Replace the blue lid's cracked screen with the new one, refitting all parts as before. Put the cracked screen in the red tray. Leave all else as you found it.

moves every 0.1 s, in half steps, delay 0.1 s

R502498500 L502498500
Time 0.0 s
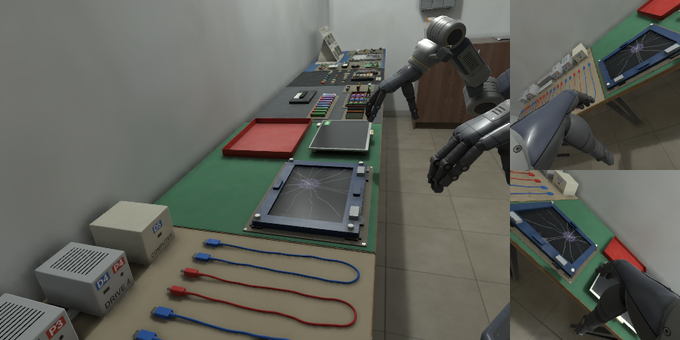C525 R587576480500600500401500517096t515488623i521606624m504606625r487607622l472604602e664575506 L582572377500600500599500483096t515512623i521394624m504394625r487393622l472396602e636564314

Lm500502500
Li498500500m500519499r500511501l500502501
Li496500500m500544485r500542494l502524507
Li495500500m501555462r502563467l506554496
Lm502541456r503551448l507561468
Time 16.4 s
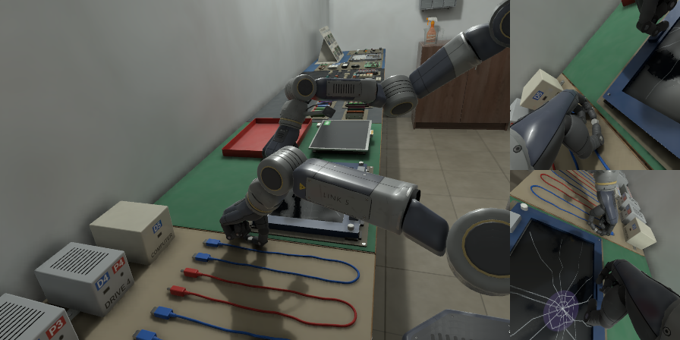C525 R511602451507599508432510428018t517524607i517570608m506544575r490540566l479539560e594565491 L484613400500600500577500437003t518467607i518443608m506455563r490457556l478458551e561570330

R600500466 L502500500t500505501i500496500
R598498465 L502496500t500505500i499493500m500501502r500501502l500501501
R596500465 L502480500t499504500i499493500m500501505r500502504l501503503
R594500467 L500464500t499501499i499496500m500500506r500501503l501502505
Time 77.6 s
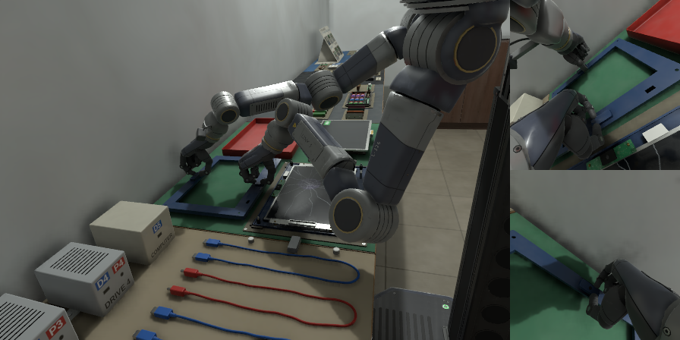C525 R444609480500600502406499533004t518533607i518559608m506545564r490543556l478541552e543558501 L490609456500600501594501466004t518467607i519441608m507455563r490457556l478458551e538586377

R502504500 L502506498
R502502500
hold
Lt501483490
hold
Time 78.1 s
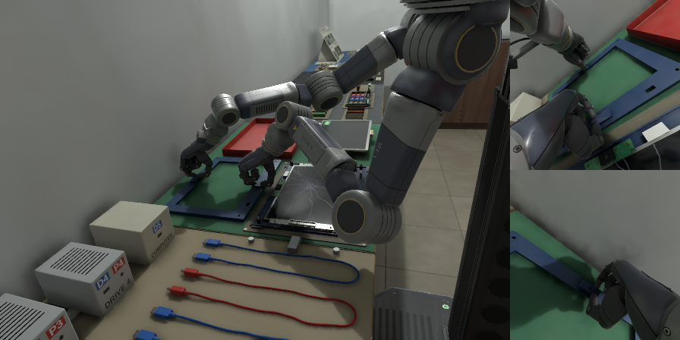C525 R444610480500600502406499533004t518533607i518559608m506545564r490543556l478541552e544558500 L489610456500600501594501466004t518467607i519441608m507455563r490457556l478458551e539586377

Rt501513493i503487492m500500499 L502500500t500487493i502513493
Rt500505498i501495498 Lt500495498i501505498
Rt499499500i499501500m500500501 Lt500501500i500499500
Rt499498500i498502500m500500501 Lt500503500i499498500
Rt500496501i499504500 Lt500504500i499496500
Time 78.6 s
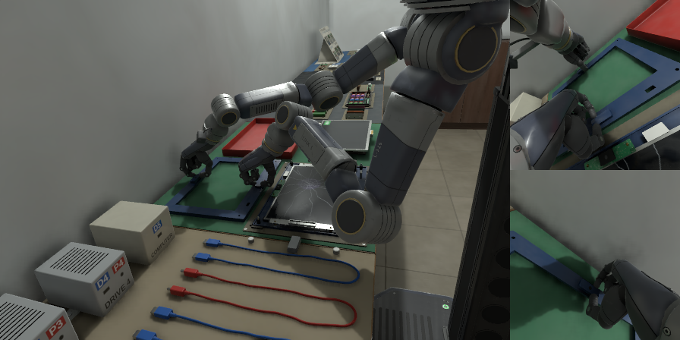C525 R444610480500600502406499533005t517532607i518560608m506545564r490543556l478541552e544558500 L489610456500600501594501466005t518468607i519440609m507455563r490457556l478458551e539586377

Rt500495501i499505500 L502500500t500505500i499496500
Rt500496500i499505500m500499504r500498503l500500502 Lt499504500i499493499m500501505r500502504l501502503
Rt500499499m500500506r500499503l501498506 Lm500502507r500501503l500501503
Rm500500506r500498506l501498505 Lm500502507r500502507l500502505
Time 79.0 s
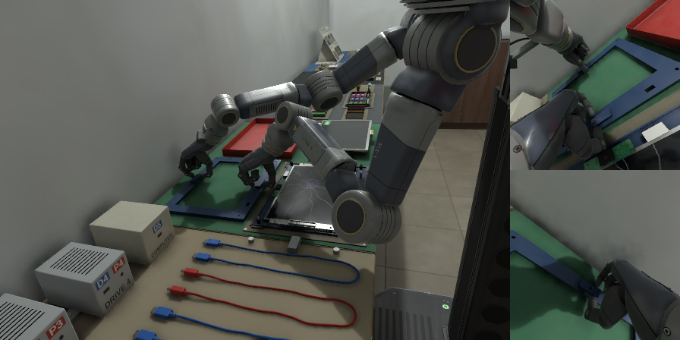C525 R444610481500600502406499533013t517527607i517566608m506544567r490542558l478541554e544558500 L489610456500600501594501466014t518474607i518433608m507456567r490458559l479459553e539586377

Ri500500499m500500505l500500502 Lm500500506r500500504l500501503
Rm500499504l500500502 Lm500500504r500500504
Rm500499503r500500502 Lm500500503r500500502l500500502
Rr500500502 Lr500500502
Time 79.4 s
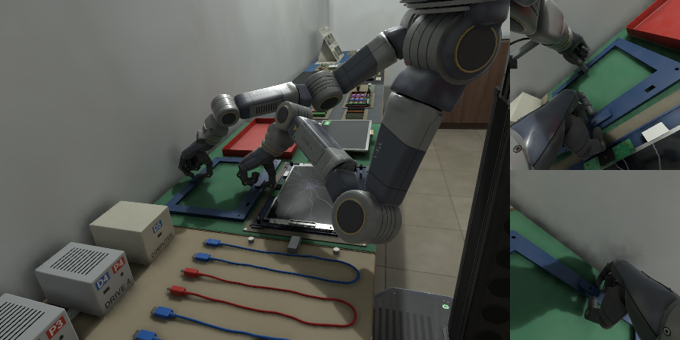C525 R444610480500600502406499533012t517528607i517566607m506544573r490541563l478539558e544558500 L489610456500600501594501466015t517474607i518432608m507457573r490459563l478460557e539586377

R504496501m500500501r500500502l501500502 Lr500500502
R504494501m500500501r500500502 Lr500500502l501500501
R502480500 Lr500501501l501500501
R502462498r500499501 Lr500501501
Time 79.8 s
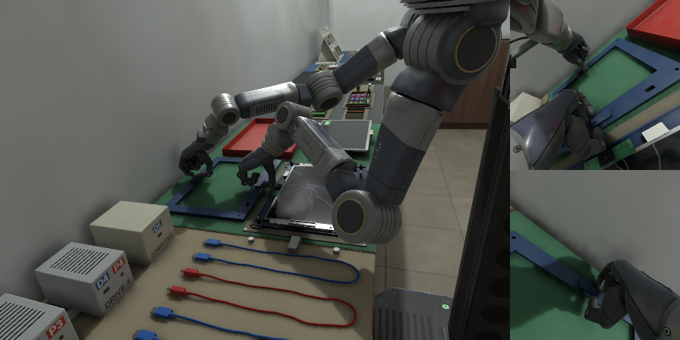C525 R444608481500600502406499533012t518528607i517566607m506543574r490541565l479539559e544558501 L489610456500600501594501466015t517474607i518432608m507457574r490459566l479460559e539586377

R502454498 Ll500501501
R502454500 L502494500
R502454500 L502478500
R507456505 L502462500e473486503
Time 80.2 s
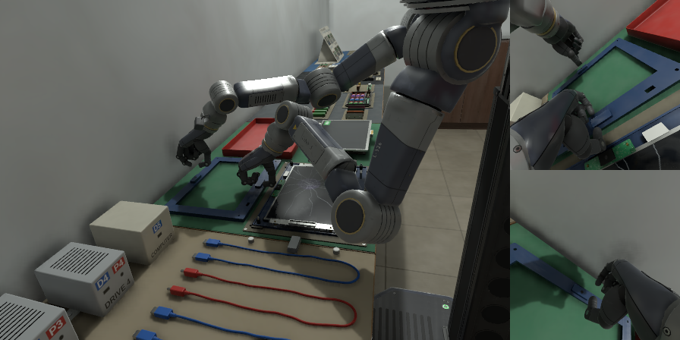C525 R444600480499600502406499533012t518528607i517566607m506543574r490540566l479539559e543556502 L489609456500600501594501466015t517474607i518432608m507457574r490460566l478461560e539586377

R525468529 L502454498e467482504
R547480555 L502452500
R563492575e549536566 L504454503
R568496582e557536566 L504456509500504500500
